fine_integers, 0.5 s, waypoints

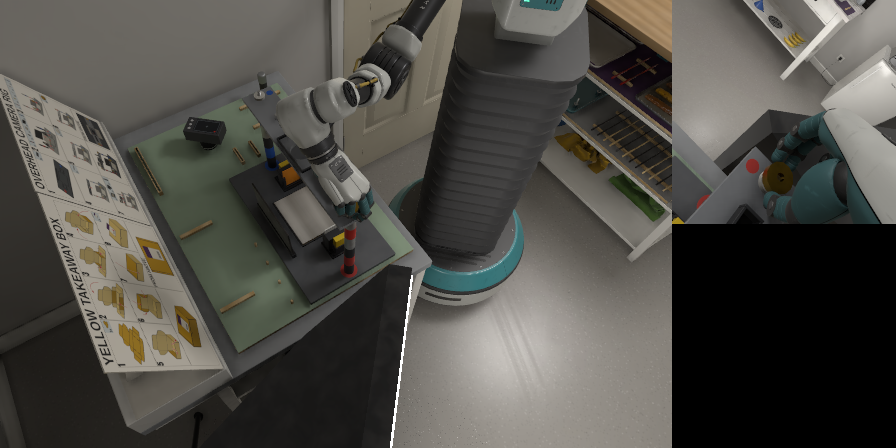R 591 -317 1110, 0 1 -100, 51 86 0, 27, tips 14 26 125, 24 68 125, 6 67 125, -10 40 66, -21 39 59. Base. Camera 1141 -214 1948, -51 -12 -85, -22 97 -1
59060,-31706,110976,-8231,-30279,-71,2683,1435,2563,12450,2386,6774,12505,630,6718,12492,-991,4002,6599,-2110,3871,5939,0,0,0

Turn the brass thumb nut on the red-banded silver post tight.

59002,-31660,110938,-22222,-22131,-40,890,1596,3875,12111,2337,6264,12365,632,6201,12260,-985,3996,6020,-2032,4020,5504,12,10,3
